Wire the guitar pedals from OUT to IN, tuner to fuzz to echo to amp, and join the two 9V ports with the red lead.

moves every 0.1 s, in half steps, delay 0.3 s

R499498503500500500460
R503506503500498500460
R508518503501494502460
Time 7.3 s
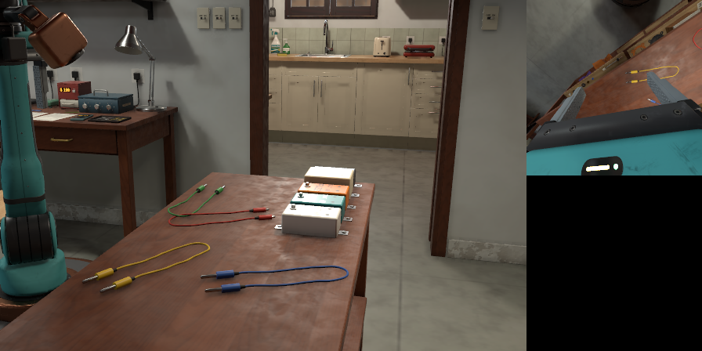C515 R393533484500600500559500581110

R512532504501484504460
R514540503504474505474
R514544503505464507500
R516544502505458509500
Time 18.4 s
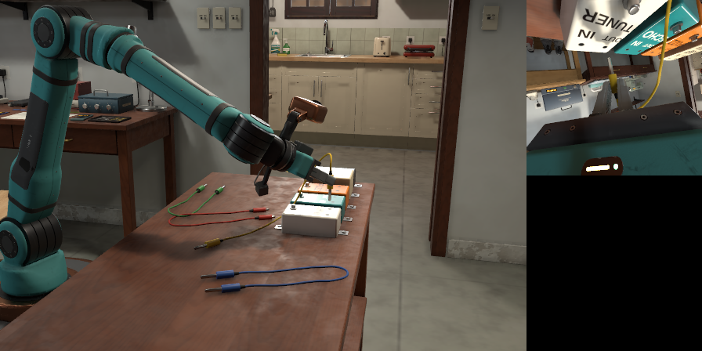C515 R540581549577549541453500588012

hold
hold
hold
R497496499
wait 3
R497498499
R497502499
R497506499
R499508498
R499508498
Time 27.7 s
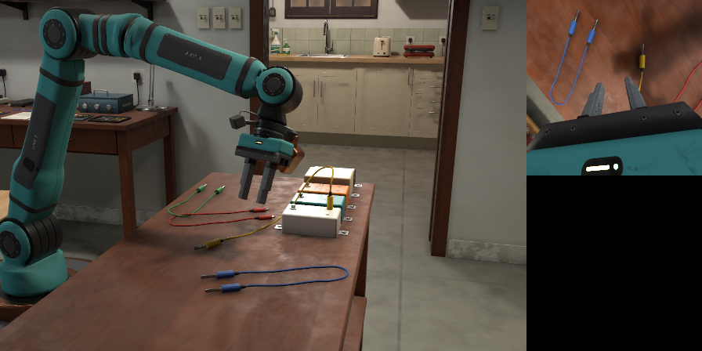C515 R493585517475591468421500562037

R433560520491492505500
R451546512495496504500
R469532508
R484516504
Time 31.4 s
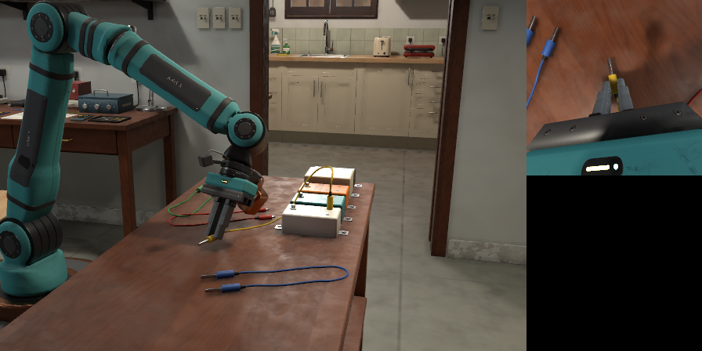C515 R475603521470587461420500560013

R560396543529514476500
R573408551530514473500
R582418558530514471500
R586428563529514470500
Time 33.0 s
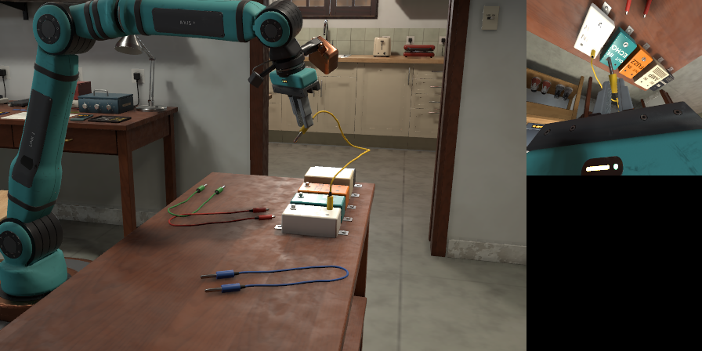C515 R530549560533592522444500583013

R589486581522514462500
R558524572520514462500
R521562554518516463500
R488592535516514464500
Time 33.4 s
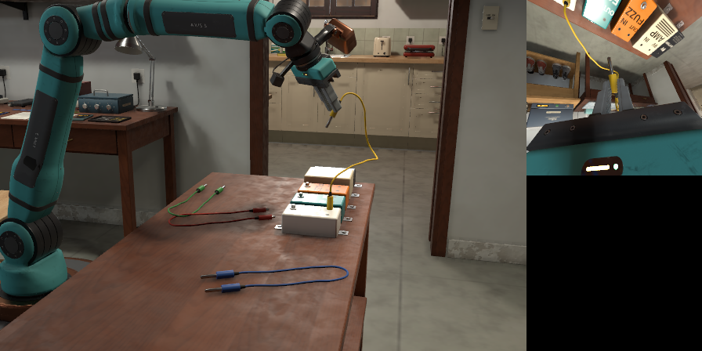C515 R546543572551581529451500587013

R473604519515514466500
R474614506513512472500
R479618502508510477500
R485614499505506485500
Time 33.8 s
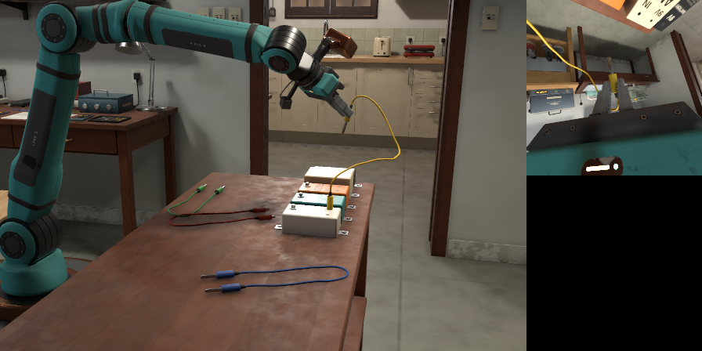C515 R553550583570564532458500591013

R490604502
R494578500501502497500
R498552501
R497524499
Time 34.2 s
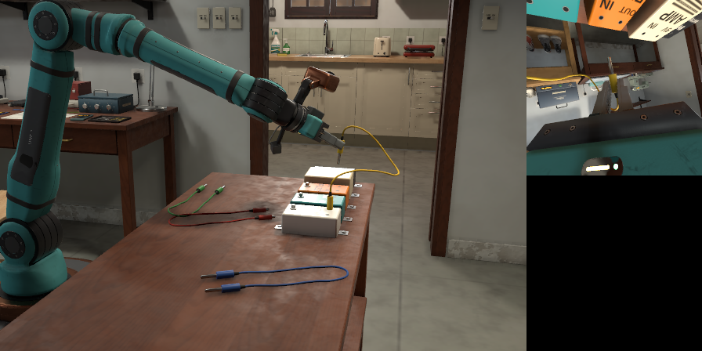C515 R549571584580550531463500593013

R496508500
hold
hold
R498496501
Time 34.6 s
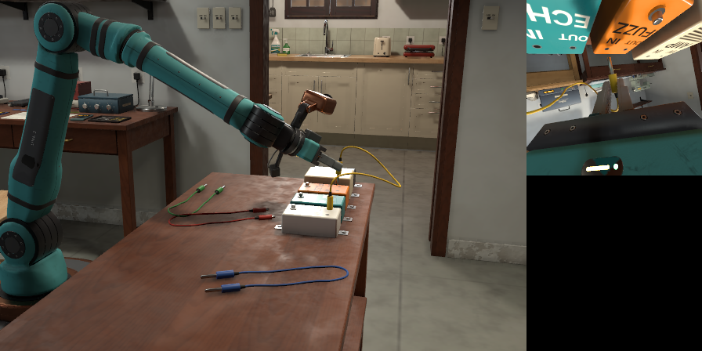C515 R549582584581549531464500593013

hold
hold
hold
hold
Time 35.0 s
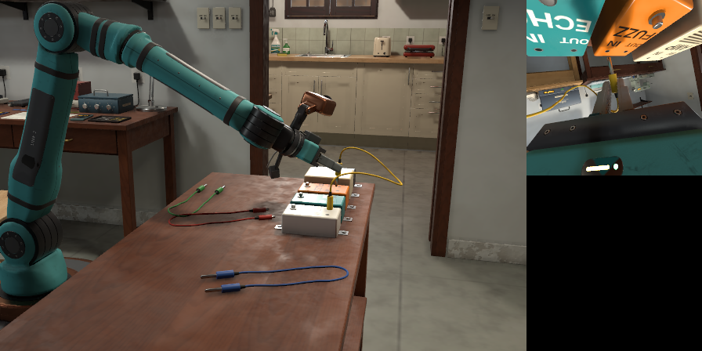C515 R549583584581549531464500593013

R497498499
R499502498
R499506498
R500510500
R498510501
R498510501
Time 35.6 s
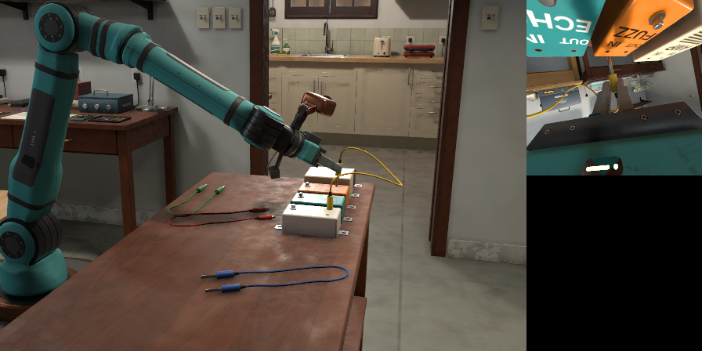C515 R549583584581549531464500593013

R497510499
R497510499
R497508499
hold
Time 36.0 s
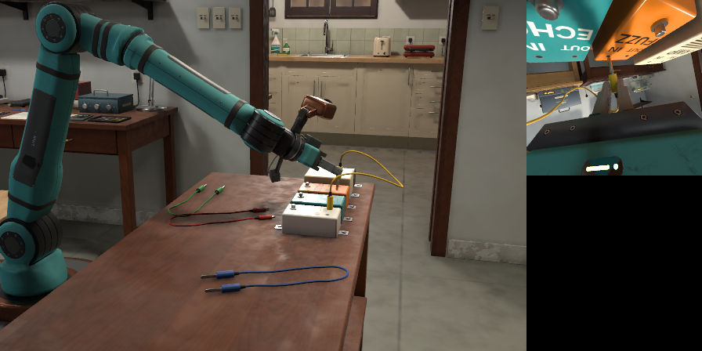C515 R549585584581549531464500593013

hold
hold
R497508499
R497518499
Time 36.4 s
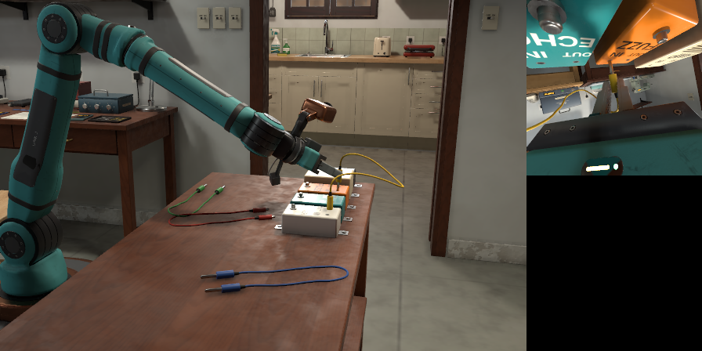C515 R549587584581549531464500593013

R497528499
R498534501
R503536501
R500534500
R500526500
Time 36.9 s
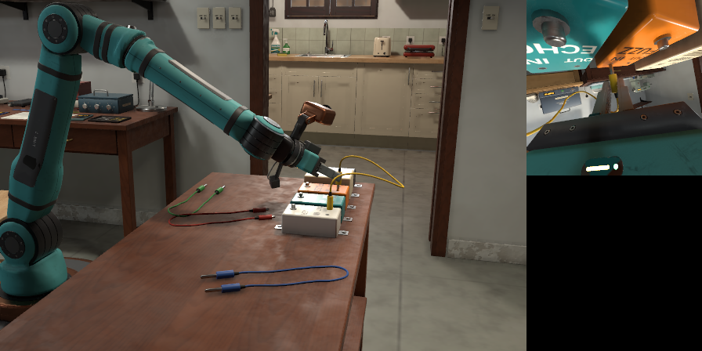C515 R548590583581549531464500593012

R500520500
R500520500
hold
hold
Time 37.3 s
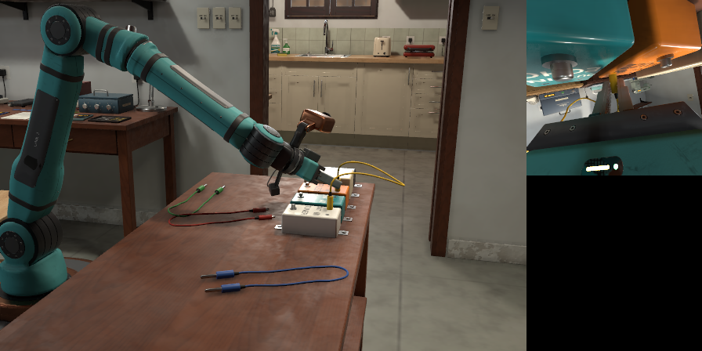C515 R549593584582548531464500593013

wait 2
R500510500
R500502500
R500496500
R500492500
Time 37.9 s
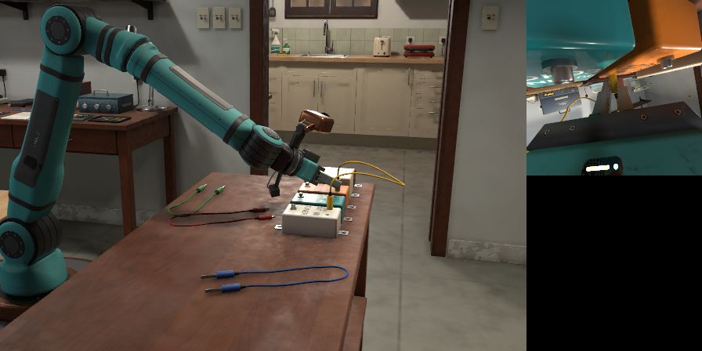C515 R549593584582547532464500593013

hold
hold
hold
R496496500500500500500
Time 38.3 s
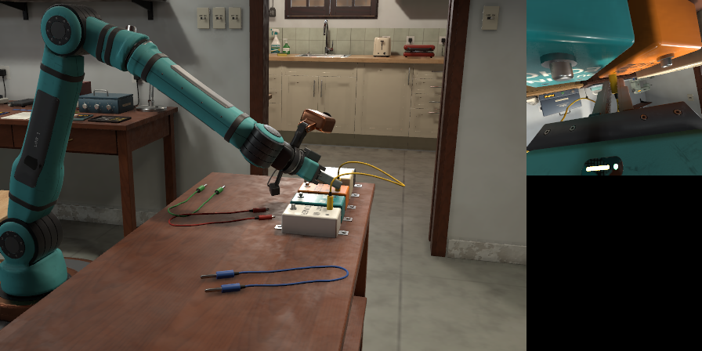C515 R549593584581549532464500593013

hold
hold
hold
R497496499
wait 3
R498496501500500500510
hold
hold
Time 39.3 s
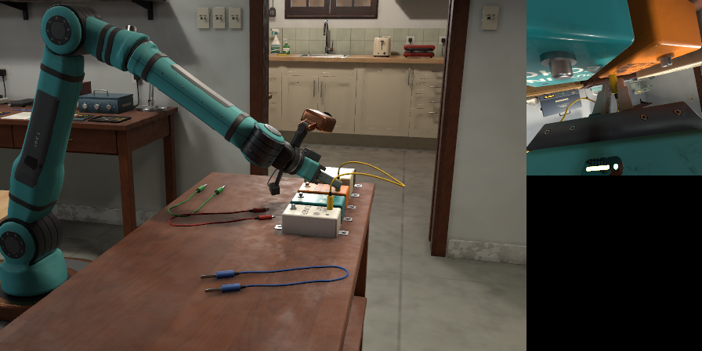C515 R549593584581549531464500593013

hold
R495494498
R484486493
R468476484
R441464465499500503500
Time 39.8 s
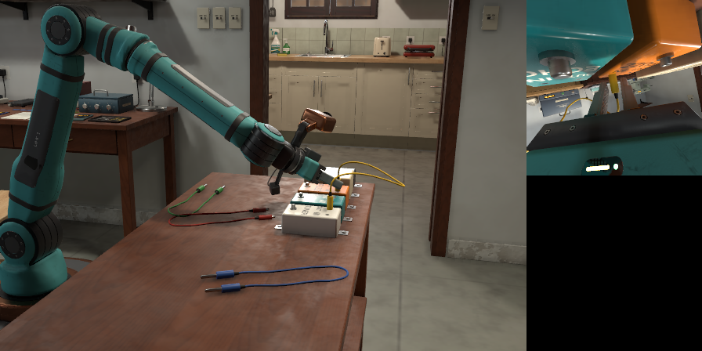C515 R549593584581550531464500593023

R423460446497502508508
R418464427491502516500
R426474419489502526500
R437486415487502533500
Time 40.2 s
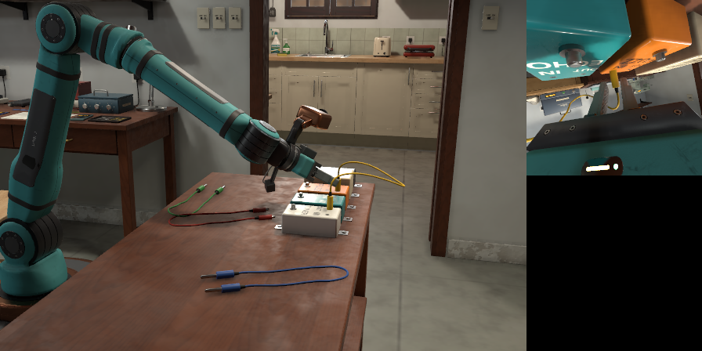C515 R543589580581550531464500593023

R445492412487504539500
R448496409486504542500
R449498402484504543500
R450502399485504544500
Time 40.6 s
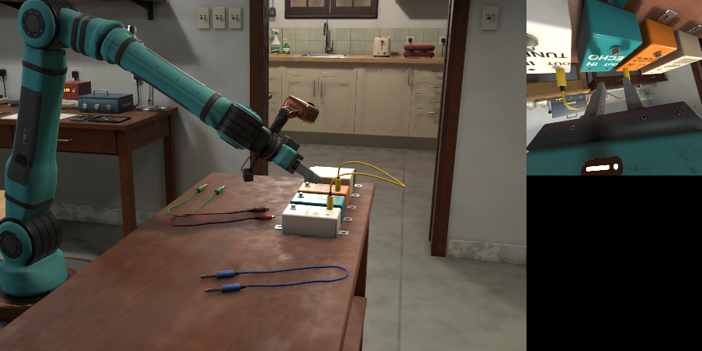C515 R531585566572563527465500594031

R451504395485504544500
R451504395484504547500
R450504393483504545500
R451504395484504547500
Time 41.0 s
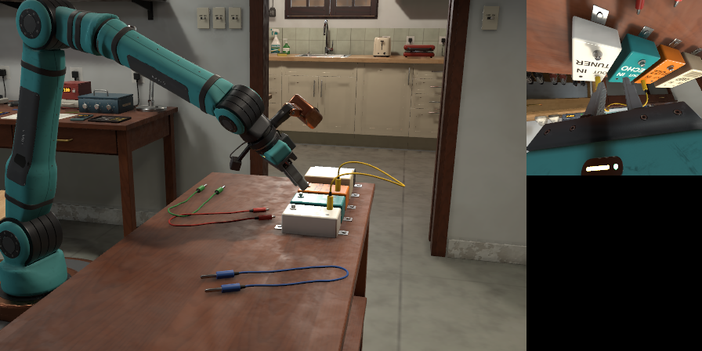C515 R522586550554582519467500594031

R451504395486504546500
R453504396486504546500
R453504396486504546500
R453504396486502546500
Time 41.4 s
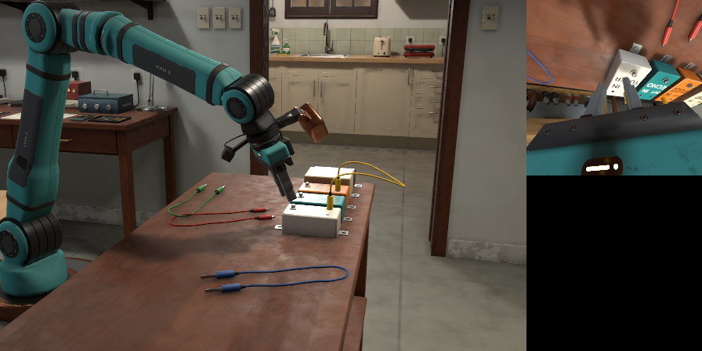C515 R514587531531595510469500595031

R453504396486502546500
R454506398486502546500
R452510398486504546500
R452514398488504547500
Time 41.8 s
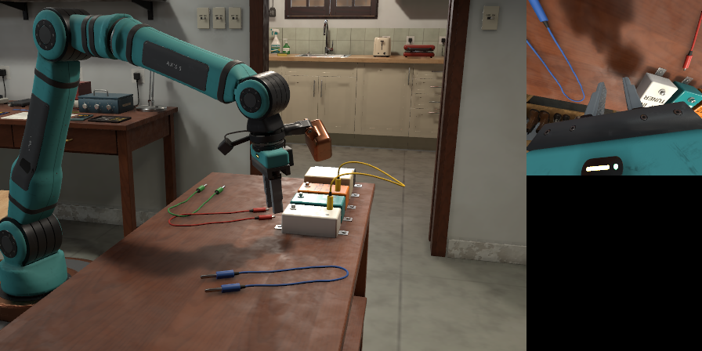C515 R506588513504600501472500596031

R454518398488504547500
R454526398488502547500
R455536399489502543500
R458546407491502533500
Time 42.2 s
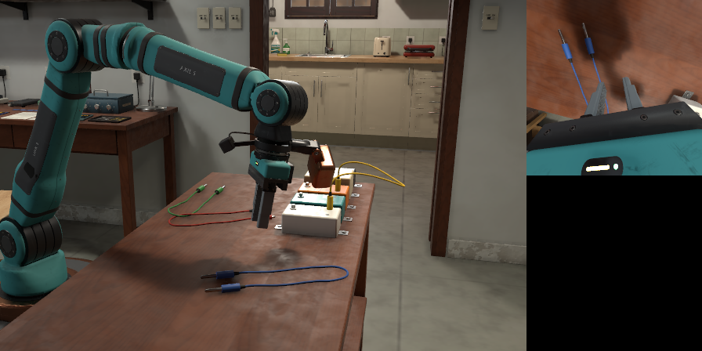C515 R499589497481598494474500596031

R465550419494500524500
R473544440
R483530462
R491516482
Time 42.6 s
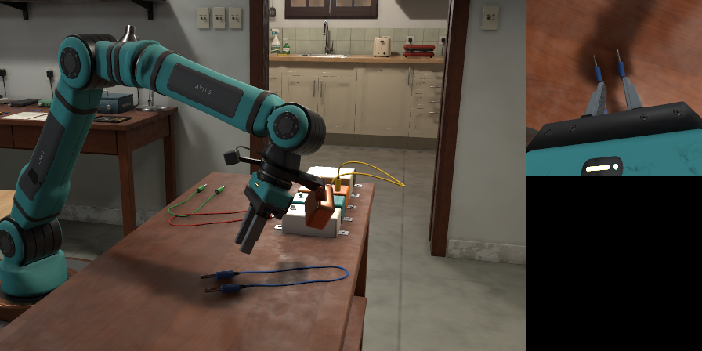C515 R491595479457589489476500597031

hold
hold
hold
hold
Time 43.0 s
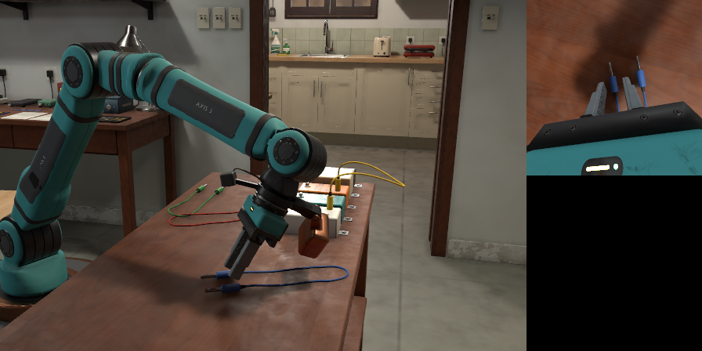C515 R487601471452587488475500597031

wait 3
R500504500
R500514500
R499524498
R499528498
R500524500
R498516501
